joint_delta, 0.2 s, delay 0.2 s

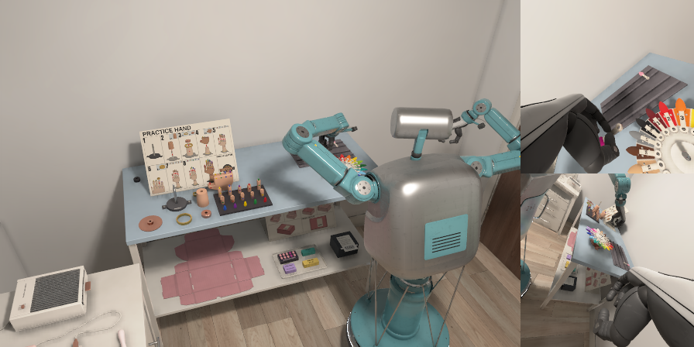R joints -15 83 65 121 119 -87 -24, 398 -357 166, 0 0 -100, 55 84 0, 8, tips 18 31 106, 18 64 108, 7 43 74. L joints 150 42 -118 118 80 -71 84, 559 182 146, 1 0 -100, -99 -14 -1, 0, tips 17 -34 107, 19 -53 108, 7 -44 69. Torso joints 134. Base. Camera -991 935 1221, 78 -22 -58, -28 -96 -2

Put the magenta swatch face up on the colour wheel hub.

R500501500500500500500499t500500500i500500500m500500500 L487357542600602288986501t500498499i500502499m500500500 B500500500
